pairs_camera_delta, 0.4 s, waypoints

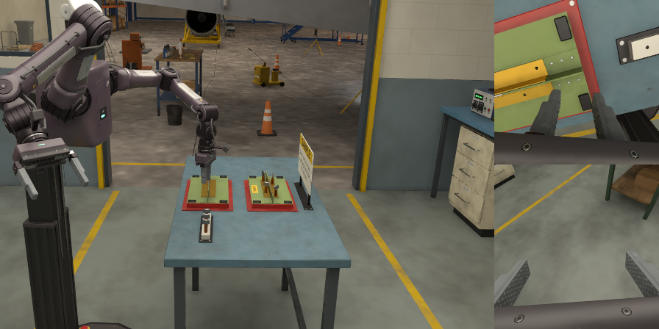R -423 50 1104, 56 76 -33, -68 20 -71, 110. L -175 61 2077, -3 95 32, -32 29 -90, 35. Base. Camera 853, 3 -95 -31

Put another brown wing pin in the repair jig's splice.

R: position x=+0 y=+1 z=-1 rotation rx=+0.0 ry=+0.0 rz=-0.1 | L: position x=+15 y=+81 z=-141 rotation rx=+0.4 ry=-18.3 rz=-6.1 | base forward=+0 left=+0 turn_left=+0.0
